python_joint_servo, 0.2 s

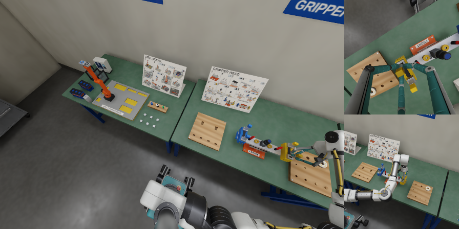R joints 119 74 -101 87 96 -103 -17, 535 -586 193, 0 0 -100, 86 51 0, 12, tips 0 -14 199, 10 5 199, -10 5 199. Torso joints 287. Base. Camera 113 15 973, 43 20 -88, 41 -91 -1
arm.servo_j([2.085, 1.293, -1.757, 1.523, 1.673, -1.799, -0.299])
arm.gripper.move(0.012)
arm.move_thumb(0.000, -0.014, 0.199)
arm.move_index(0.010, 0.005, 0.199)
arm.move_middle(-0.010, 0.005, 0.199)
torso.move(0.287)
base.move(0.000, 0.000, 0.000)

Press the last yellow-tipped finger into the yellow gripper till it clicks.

arm.servo_j([2.083, 1.295, -1.758, 1.533, 1.666, -1.794, -0.302])
arm.gripper.move(0.000)
arm.move_thumb(-0.001, -0.006, 0.197)
arm.move_index(0.006, 0.002, 0.198)
arm.move_middle(0.000, -0.005, 0.194)
